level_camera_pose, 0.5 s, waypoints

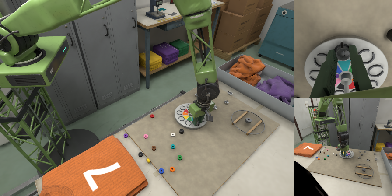R 250 711 569, 0 100 0, -90 0 -44, 23. Base. Camera 741, 0 68 73, 100 1 0
R563678392500600500410500456023 B500500500

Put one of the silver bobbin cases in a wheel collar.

R563678392500600500409500458038
